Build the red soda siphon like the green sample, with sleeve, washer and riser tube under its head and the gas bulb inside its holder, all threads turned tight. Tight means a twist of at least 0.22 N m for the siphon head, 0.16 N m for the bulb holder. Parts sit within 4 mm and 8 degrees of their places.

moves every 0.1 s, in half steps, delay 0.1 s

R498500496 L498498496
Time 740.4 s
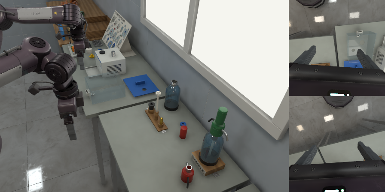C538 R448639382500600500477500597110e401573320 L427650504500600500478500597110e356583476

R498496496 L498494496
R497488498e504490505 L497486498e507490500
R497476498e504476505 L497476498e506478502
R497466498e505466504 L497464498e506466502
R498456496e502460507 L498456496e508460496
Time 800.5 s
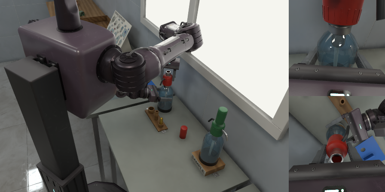C538 R539681520500600500408500539053e545589449 L545709521596521520520500402087e421644511

R496498495500582500500
R497498498500560500513
R497498498500532500500
R498498496500510500500
hold
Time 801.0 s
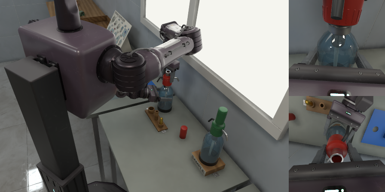C538 R539682520500600500436501577064e545591449 L545709521596521520520500402087e421644511

hold
hold
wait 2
R497482498
R497468498500496500500e494478505
R496464495500476500500e490464507
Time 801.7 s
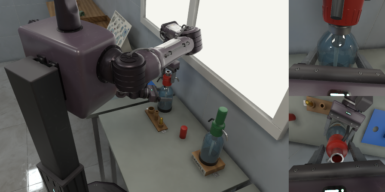C538 R539679520500600500435500576066e546589449 L545709521596521520520500402087e421644511

R496468495500450500500e487464508
R497480498500420500500
R497492498500398500500
R497496498500388500500
R498498496500386500500
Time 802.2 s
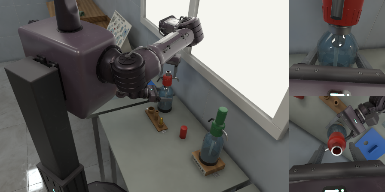C538 R539674520500600499402500519066e544581449 L545709521596521520520500402087e421645511

R498498496500386500500
R497498498500386500500
R497498498500386500500
R497498498500386500500e488492509
R498498496500386500500e494502508
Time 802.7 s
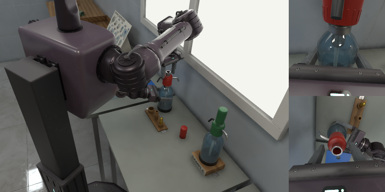C538 R539674520501600500437500422066e541575450 L545709521596521520520500402087e421644511

R498498496499386502500e495504506
R498498496499386502500e495508506
R497498498500386500500e495508506
R498498496500386500500e496506505
R498498496500386500500e496506505
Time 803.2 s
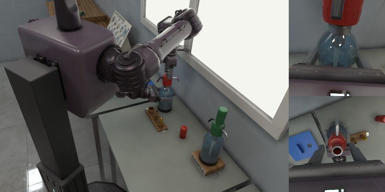C538 R539674520500600499539499408066e541576450 L545709521596521520520500402087e421644510

R498498496500386500500
R498498496500386500500e492502507
R497496498502386501500e498510506
R497498498499386502500e496508505
R497498498500386500500e494506508
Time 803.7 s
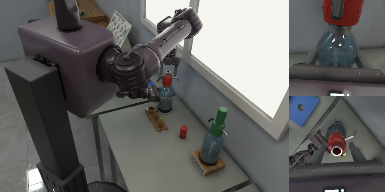C538 R539674520500600500600500491066e541575450 L545709521596521520520500402087e421644510

R497498498500386500500e495506506
R498498496499384502500e494502505
R498498496499386502500e495508506
R497500498500386500500e498514506
R498504496502390501500
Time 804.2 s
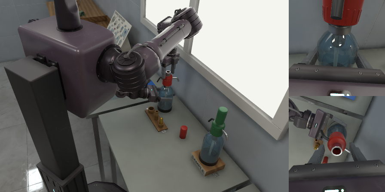C538 R539674520500600499555500584066e542576450 L545709521596521520520500402087e421644510

R498514496500410500500
R497522498500434500500
R497528498500464500500
R498526496500490500476
R498516496500500500500
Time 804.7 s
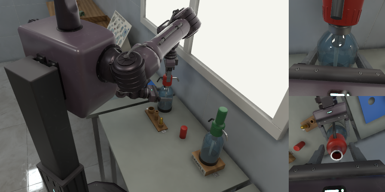C538 R539680520500600499495501600066e540576451 L545709521596521520520500402087e421644510

hold
hold
hold
hold
hold
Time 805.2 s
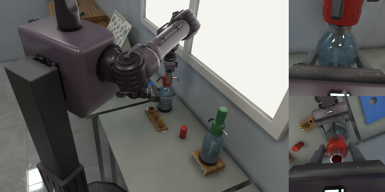C538 R539682520500600499495501600054e540577451 L545709521596521520520500402087e421644510

hold
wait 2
R497498498500522500500
R497498498500548500500
R498498496501574498500
R498498496501596498500
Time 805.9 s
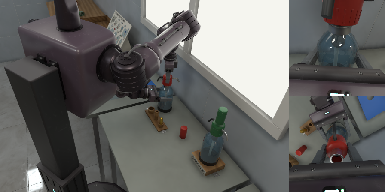C538 R539682520500600499520501598053e541579451 L545709521596521520520500402087e421644510

R498498496500604500500
R498498496500606500500
R497498498501606498500
R497498498501606498500
R498498496501606498500
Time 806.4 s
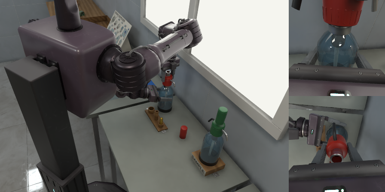C538 R539682520500600499593500537053e544587450 L545709521596521520520500402087e421644510

R498498496500604500500e496516505
R498498496500604500500e491506508
R497498498500606497500e490502510
R497498498500608497500e490504510
R498498496498606499500
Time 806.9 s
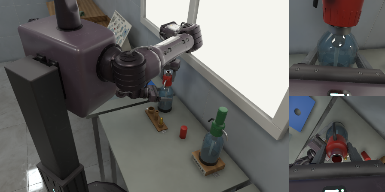C538 R539682520500600500581500442053e545589449 L545709521596521520520500402087e421644510

R498498496500606500500e492502507
R498500496501606498500e488494509
R498498496500606497500
R498498496498606499500e491504508
R498498496500606500500
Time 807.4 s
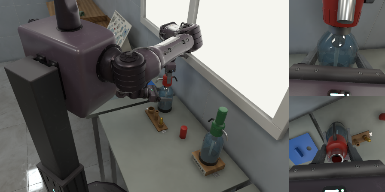C538 R539682520500600500494500400053e545589449 L545709521596521520520500402087e421644511

R497498498498606499500e493506510
R498498496498606499500e489500512
R498498496500606500500e491500508
R496498495500606500500e492502507
R498498496500606500500e492508507
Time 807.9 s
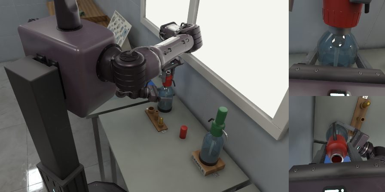C538 R539682520500600500413500452053e545589449 L545709521596521520520500402087e421644510

R497498498498606499500e494506508
R497498498500606500500e491502508
R498498496500606500500
R498498496500602500500e496518505
R498498496500584500500
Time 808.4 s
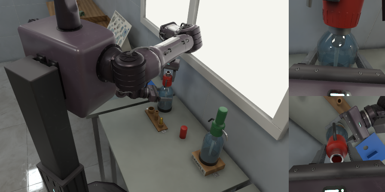C538 R539683520500600500412501548053e545591449 L545709521596521520520500402087e421644511

R498498496500560500513
R497498498500532500500
hold
hold
hold
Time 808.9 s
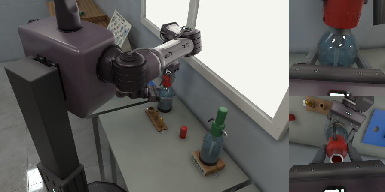C538 R539683520500600499436501577065e545593449 L545709521596521520520500402087e421644511

hold
hold
hold
R498482496500478500500e496480505
R498466496500450500500e491456506
R497462498500422500500e488454506
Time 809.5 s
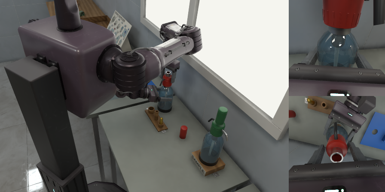C538 R540679520500600500423500564066e545588449 L545709521596521520520500402087e421644510

R495470496500402500500e487466508
R498482496500392500500e487472508
R498492496500390500500e486478509
R498498496500390500500e486484509
R497498498500390500500
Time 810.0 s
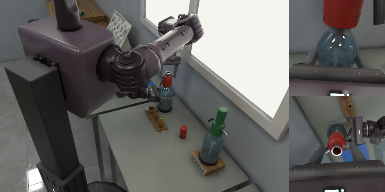C538 R539675520500600500405500470066e543579449 L545709521596521520520500402087e421644510

R497498498500390500500
R497496498500390500500
R498498496500390500500e491498508
R498498496500390500500e498510506
R499498494500390500500e498510506
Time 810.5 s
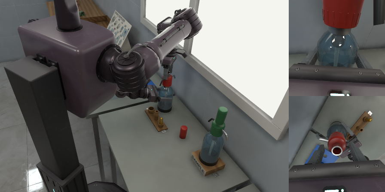C538 R539675520500600500478500402066e542576450 L545709521596521520520500402087e421644510

R498498496500390500500e494506508
R497498498500390500500e492502507
R497498498500390500500e495508506
R497498498499390502500e495510506
R498498496499390502500e492502507
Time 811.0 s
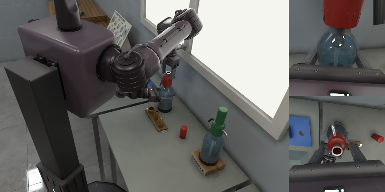C538 R539675520500600499573499432066e541576450 L545709521596521520520500402087e421644510

R498498496500390500500e492500507
R497498498500390500500e496508505
R498498496500390500500e496508505
R498498496500390500500e496506505
R497496498500390500500e495506506
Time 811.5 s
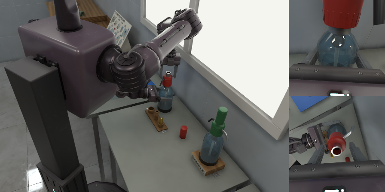C538 R539675520501600499596499529066e541576450 L545709521596521520520500402087e421644511

R497498498499390502500e495508506
R498498496499390502500e495508506
R498498496500390500500
R497498498500390500500
R497498498500394500500
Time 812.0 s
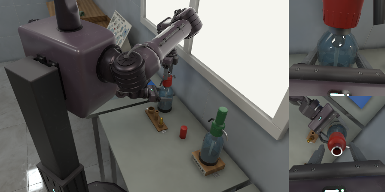C538 R539675520501600500524500597066e540573450 L545709521596521520520500402087e421644511

R497500498499414502500
R498504496500438500500
R498514496500466500500
R498522496
R498528496
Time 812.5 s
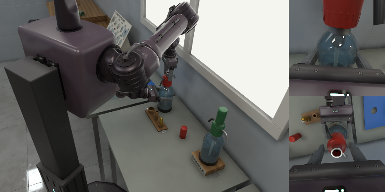C538 R539679520500600499474501597066e537572452 L545709521596521520520500402087e421644511

R498526496500502500476
R498514496
R497504498
hold
hold
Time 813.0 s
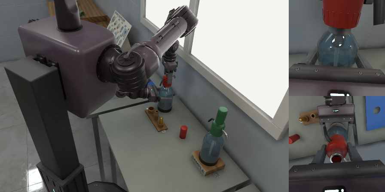C538 R539683520500600499475501597053e537574453 L545709521596521520520500402087e421644511

hold
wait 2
R498498496502522501500
R498498496501548498500
R500498497501574498500
R500498497500594500500
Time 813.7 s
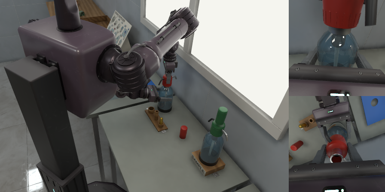C538 R539683520500600499508501600053e539577452 L545709521596521520520500402087e421644510

R500498497501602498500
R497498498501604498500
R498498496501606498500
R498498496501606498500
R498500496501604498500
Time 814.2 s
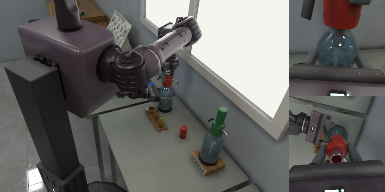C538 R539683520500600499588500548053e543584450 L545709521596521520520500402087e421644510

R500500497501604498500
R500498497501606498500
R498498496500606497500e495516506
R497498498500604497500
R497498498500604497500e490504510
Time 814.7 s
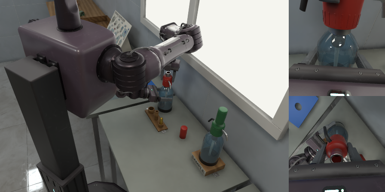C538 R539683520500600500588500452053e545590449 L545709521596521520520500402087e421644510

R498500496498604499500e493498510
R498498496498604499500e490502510
R498498496498606499500e490502510
R498498496498606499500e490502510
R498498496498606499500e490506510
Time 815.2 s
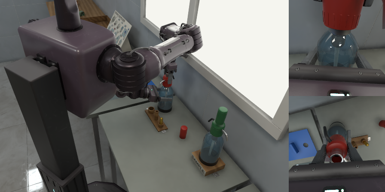C538 R540683520500600500508500400053e545589449 L545709521596521520520500402087e421644510

R496498495498604499500e487506510
R496498495498604499500e490504510
R496498495498606499500e490504510
R498498496500606500500e488508509
R498498496500606500500e491504508
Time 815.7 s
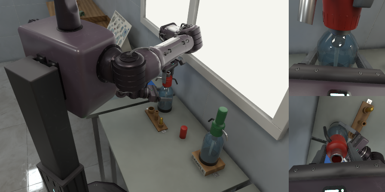C538 R539683520501600500421501439053e545590449 L545709521596521520520500402087e421644510

R498498496499606502500e491506508
R498498496499602502500e491508508
R495498496500584500500
R497498498500562500500e491500508
R498500496500536500500 L497496500501494498500
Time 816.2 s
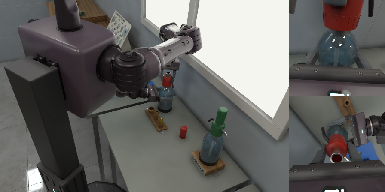C538 R539683520500600499401500515053e545590449 L545709520596521518518500402087e421644511

L497494500501492498500
hold
L497494500501492498500
L497494500501492498500
L497494500501492498500
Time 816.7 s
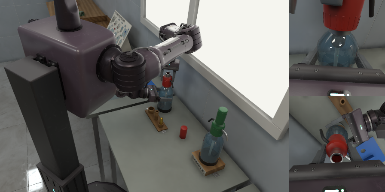C538 R539683520500600500402500519053e545590450 L545709520596521519519500402087e421644511

hold
R500498497500506500512
hold
hold
hold
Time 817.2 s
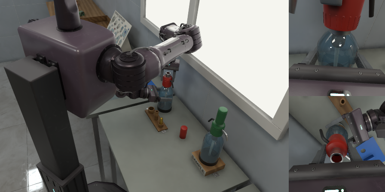C538 R539683520500600499402500519057e545590450 L545709521596521520520500402087e421644511

hold
hold
R495496496
R495484496
R498466496
